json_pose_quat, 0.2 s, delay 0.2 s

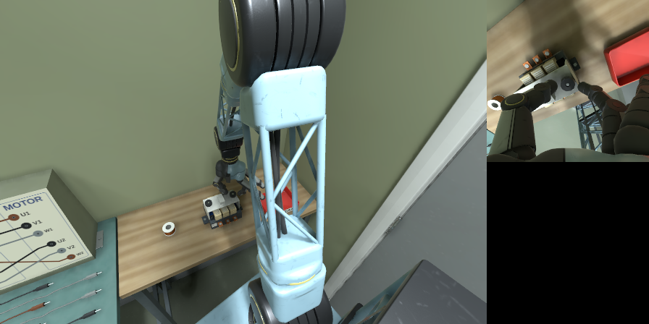R 499 -151 978, -1 -2 -100, -68 -74 2, 38, tips 0 -32 176, 30 124 157, 0 29 178, -30 124 157. Camera 8 154 1648, 61 -44 -66, -59 -81 0
{"arm": {"position": [0.499, -0.151, 0.978], "rotation": [0.010, 0.932, -0.363, 0.000], "gripper": 0.038, "thumb": [0.000, -0.032, 0.176], "index": [0.030, 0.124, 0.157], "middle": [0.000, 0.029, 0.178], "ring": [-0.030, 0.124, 0.157]}}

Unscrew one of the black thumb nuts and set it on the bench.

{"arm": {"position": [0.499, -0.151, 0.974], "rotation": [0.007, 0.764, -0.646, -0.002]}}
